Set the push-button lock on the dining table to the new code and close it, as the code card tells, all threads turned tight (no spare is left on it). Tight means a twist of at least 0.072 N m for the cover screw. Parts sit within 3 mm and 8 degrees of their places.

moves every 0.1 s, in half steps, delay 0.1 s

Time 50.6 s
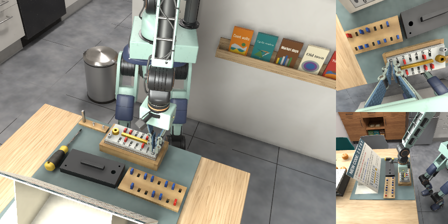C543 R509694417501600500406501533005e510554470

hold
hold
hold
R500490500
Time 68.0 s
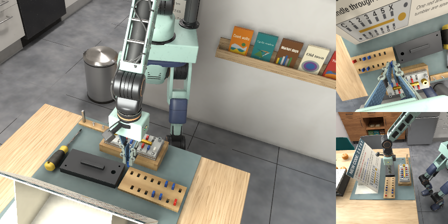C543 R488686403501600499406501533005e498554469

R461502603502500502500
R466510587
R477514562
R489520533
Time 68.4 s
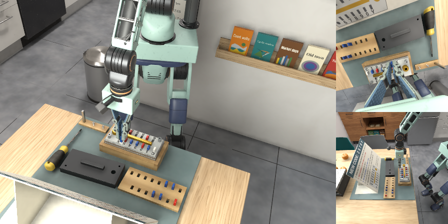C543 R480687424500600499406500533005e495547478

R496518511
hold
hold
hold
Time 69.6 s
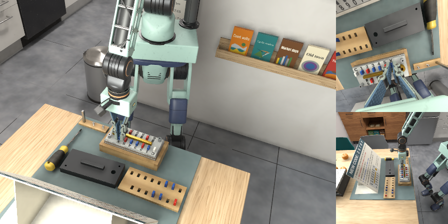C543 R479694427501600500406501533005e493551474

hold
R500502500500500500504
hold
hold
hold
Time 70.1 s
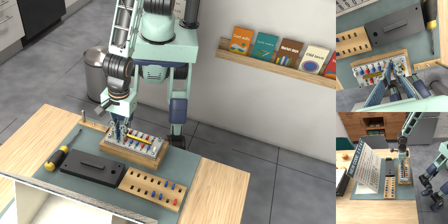C543 R479695427501600500406501533010e493551474

R500488500
R502470500
R519464485
R548474459
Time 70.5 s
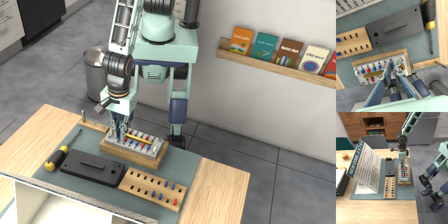C543 R480691426501600500406501533010e495549476

R575488434500500500503
R591496422
R595500419
R598502417500500500500
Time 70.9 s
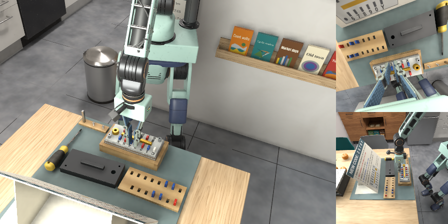C543 R496688412501600500405501533013e504553470

R594512417
R591526420
R574544436498500500500
R547560461
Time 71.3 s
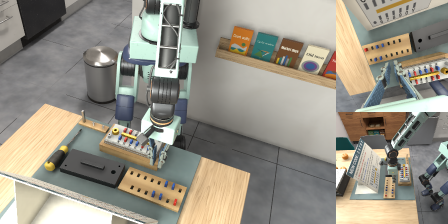C543 R516692395500600501405500533013e515566460

R520560481
R505544495
R500524500
hold
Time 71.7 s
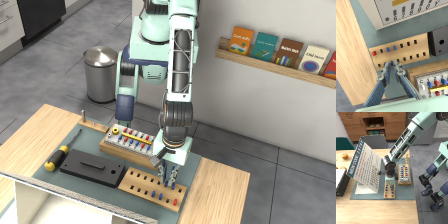C543 R521703391500600500406500533013e516573455

hold
R500500500500500500500
R500500500
hold
R500500500500500500487
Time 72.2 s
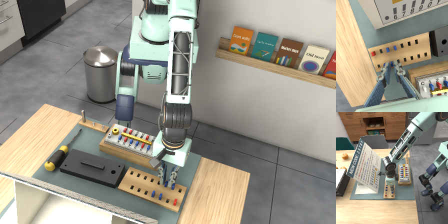C543 R521703391500600500406500533013e516573455

hold
R500500500
hold
hold
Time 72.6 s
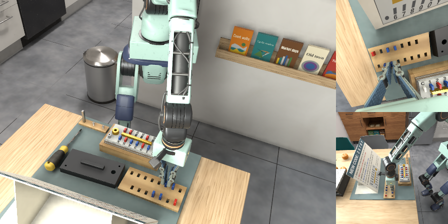C543 R521703391500600500406500533006e516573455

hold
R500488500
R500468500
R496442509
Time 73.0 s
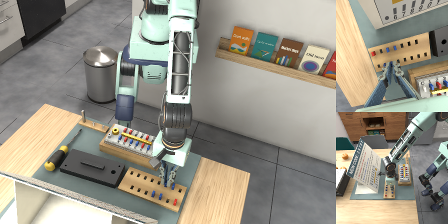C543 R521702391500600500406500533005e516571456

R490416527
R478416556
R466440586
R460472603
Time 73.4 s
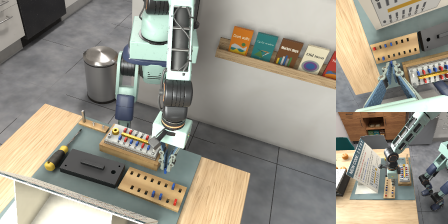C543 R517686400500600499405501533005e513556469

R459490612504500499500
R465502600
R471514580
R481520553
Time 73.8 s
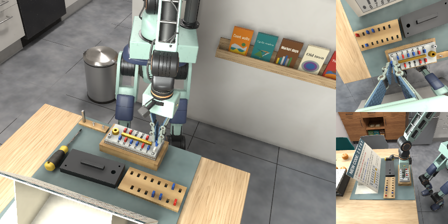C543 R509684422501600500406501533005e509546479

R490524527
R496518509
R498510502
hold
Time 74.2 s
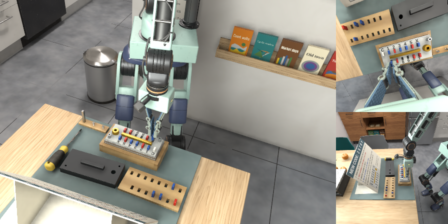C543 R507688427500600501406500533005e509546479

hold
R502500500498500500500
R502502500
R500508500498500500500
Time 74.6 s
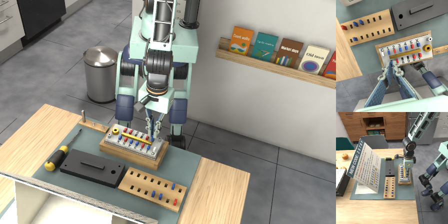C543 R507688427500600500405500533005e509546479

R500512498
R500516498
R500518500
hold
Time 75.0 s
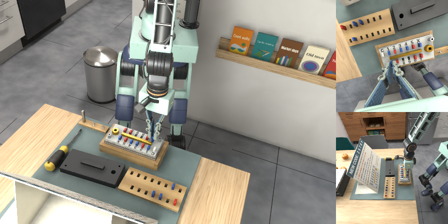C543 R507691427500600499406500533005e509548477

R500504500
hold
hold
R500500500500500500510
R500500500500500500504
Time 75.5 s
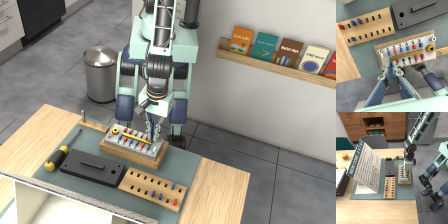C543 R507692427500600499406500533005e509548476

hold
hold
R502492498
R502476498
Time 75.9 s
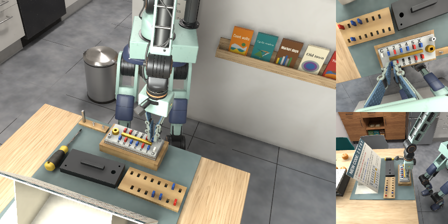C543 R507692427500600499406500533009e509548477

R510468481
R524474452
R540486421500500500503
R547496406
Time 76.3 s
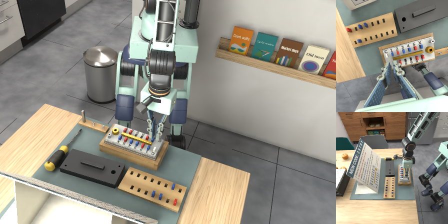C543 R511686420500600499406500533010e511549475

R550504401
R550514401500500500500
R545530410
R540550421
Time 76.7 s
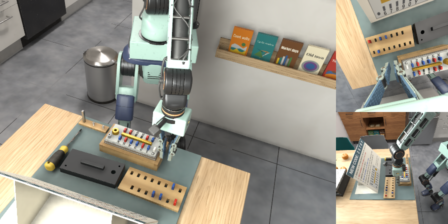C543 R521688399500600500406500533013e517562463

R527562447
R514566472
R504554491498500498500
R500536498
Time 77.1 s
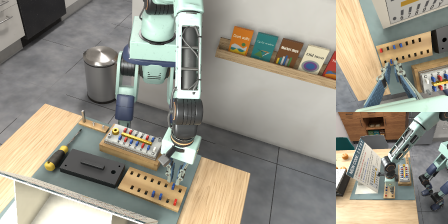C543 R526701389500600500406500533013e519574455

R498518500
hold
hold
R500500500
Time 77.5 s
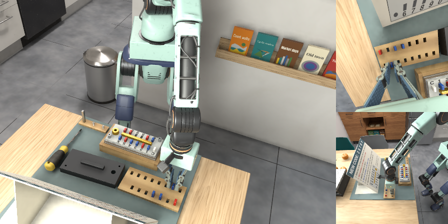C543 R526704389500600500406501533013e519575454

hold
R500500500500500500494
hold
hold
R500500500500500500497
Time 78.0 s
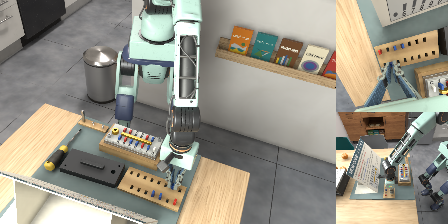C543 R526704389501600500406501533006e519575454

hold
hold
R500490500
R500472500
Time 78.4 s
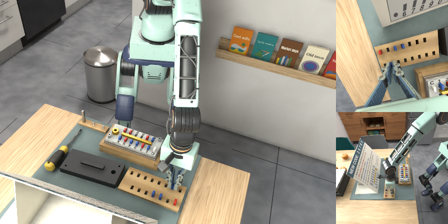C543 R526704389501600500406501533005e519575455

R493444508
R482420522
R465420547
R449442573
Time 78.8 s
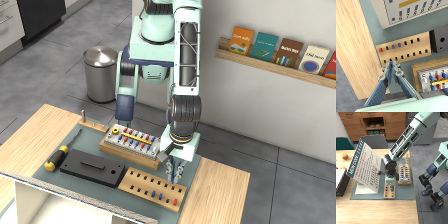C543 R524691392501600499405501533005e516563463

R436472590
R432488597
R434498597502500502500
R435500594
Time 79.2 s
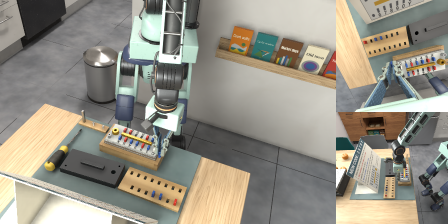C543 R510685412501600499406501533005e509550474

R441504583
R452510568
R467516546
R483518524
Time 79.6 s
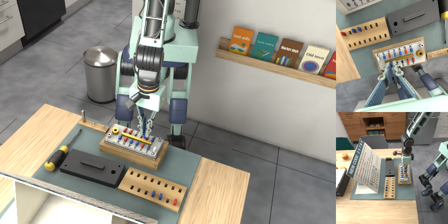C543 R499687429500600499406500533005e504545480

R494516510
hold
hold
hold
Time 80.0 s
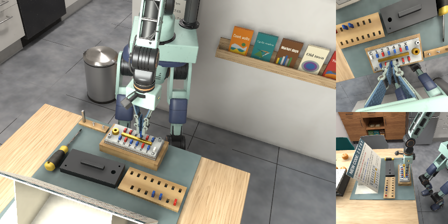C543 R497689431500600500406500533005e504546479

hold
R500506500
R500514498
R500524498500500498500
R500526498
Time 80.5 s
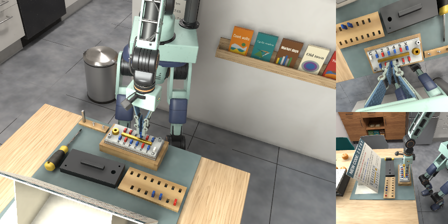C543 R497691431500600500406500533005e503547477

R500518500
hold
hold
R500500500
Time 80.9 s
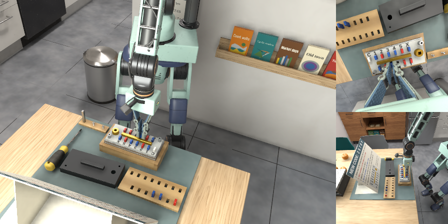C543 R497694431501600500406501533005e503549476

R500500500500500500504
hold
hold
hold
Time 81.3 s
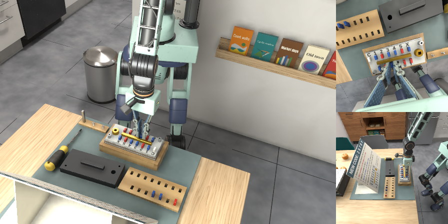C543 R497694431501600500406501533010e503549476

R500498500
R500482500
R503466493
R512468461
R522480423500500500503
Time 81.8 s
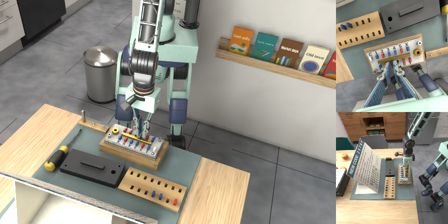C543 R498689429501600499406501533010e504547478

R528494397
R531500382
R533504380500500502500
R533508382
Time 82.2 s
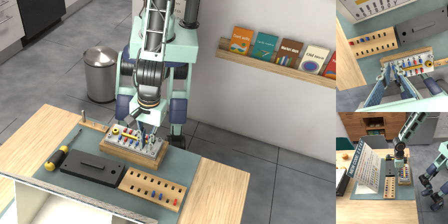C543 R504688406500600500406500533013e508557466

R532522386
R527542400
R518558433
R511566465
